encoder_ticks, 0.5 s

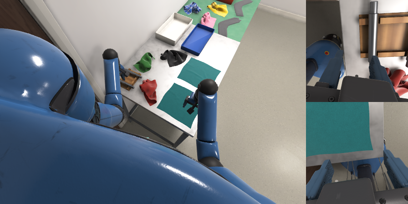R joints -28 15 100 0 -115 28, 461 -13 154, 0 0 -100, 0 -100 0, 94. L joints 38 15 89 0 -105 39, 433 490 101, 0 0 -100, 97 -23 0, 50. Torso joints 806. Base. Head 30 64. Camera 84 31 861, 38 22 -90, 50 -87 0
1730,2214,3187,2048,744,2366,94,2479,2222,3064,2047,855,2488,50,806,0,0,2048,2389,2774

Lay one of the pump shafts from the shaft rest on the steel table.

1730,2213,3188,2048,743,2366,94,2455,2282,2909,2047,951,2660,50,806,0,0,2048,2389,2774
